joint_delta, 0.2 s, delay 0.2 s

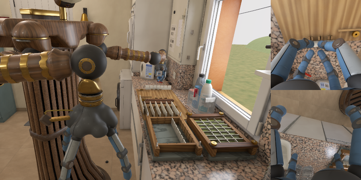R joints 74 95 -82 106 97 -96 -57, 616 -467 324, 0 0 -100, 0 100 0, 195, tips 0 -110 179, 109 0 179, 0 109 179, -109 0 179. L joints 41 81 87 65 -81 -89 -32, 320 966 137, -1 -1 -100, -28 -96 2, 22, tips 0 20 179, 20 0 178, 0 -21 179, -21 0 179. Torso joints 431. Base. Camera 895 -788 697, -41 84 -35, 89 45 4

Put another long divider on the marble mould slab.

R499499499497499500499500r500500500 L595505482367506508567499t500500500i500500500m500501500r500500500 B500500500
